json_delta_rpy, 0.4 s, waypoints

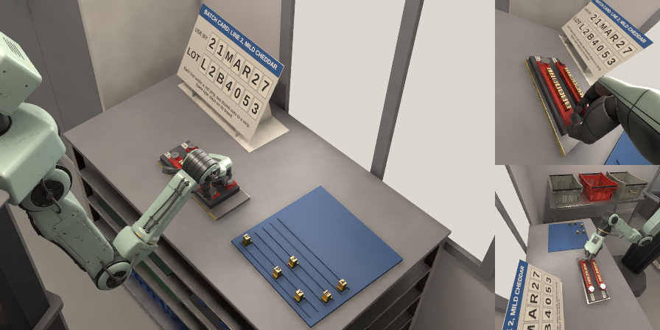R 532 -147 853, 0 0 -100, 99 14 0, 15, tips 19 32 149, 20 81 150, 8 52 89, -13 48 80. Camera -517 -743 2249, 62 28 -73, 42 -91 0

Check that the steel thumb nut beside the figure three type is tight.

{"arm": {"grip": 0.00, "thumb": {"thumb_x": 1.6, "thumb_y": 18.4, "thumb_z": -4.7}, "index": {"index_x": 2.0, "index_y": -15.5, "index_z": -3.6}, "middle": {"middle_x": 0.0, "middle_y": 0.0, "middle_z": -2.5}, "ring": {"ring_x": 0.0, "ring_y": 0.0, "ring_z": -2.5}}}
